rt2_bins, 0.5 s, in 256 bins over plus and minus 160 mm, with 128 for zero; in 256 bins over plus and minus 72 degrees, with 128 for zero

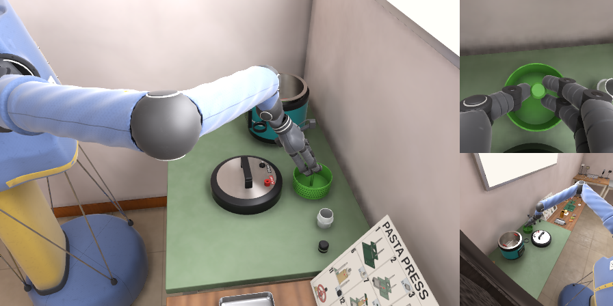R 891 -420 106, 53 -19 -82, -35 -94 -1, 14, tips 0 -19 176, 15 18 178, -15 18 178. Base. Camera 393 -1173 916, 21 72 -66, 95 -31 -3

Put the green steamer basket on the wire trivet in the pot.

0 128 139 197 127 128 134 255 128 133 126 128 124 127 128 124 126 128 128 128
